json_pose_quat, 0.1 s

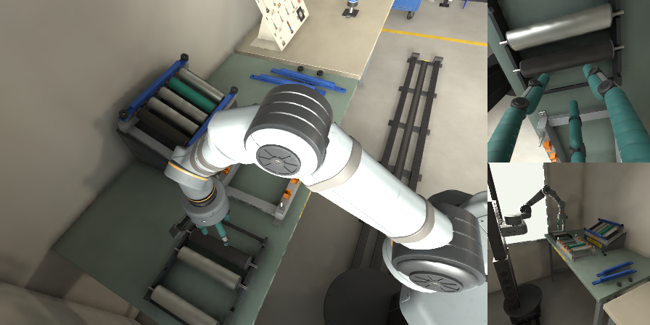R 582 151 113, -1 -1 -100, 87 49 -1, 65. Base. Camera 329 341 799, 35 -49 -80, -88 -47 -10
{"arm": {"position": [0.582, 0.151, 0.113], "rotation": [0.002, -0.506, -0.863, 0.005], "gripper": 0.065}, "base": [0.000, 0.000, 0.000]}

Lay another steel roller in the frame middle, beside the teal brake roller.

{"arm": {"position": [0.582, 0.201, 0.109], "rotation": [0.002, -0.505, -0.863, 0.003]}}
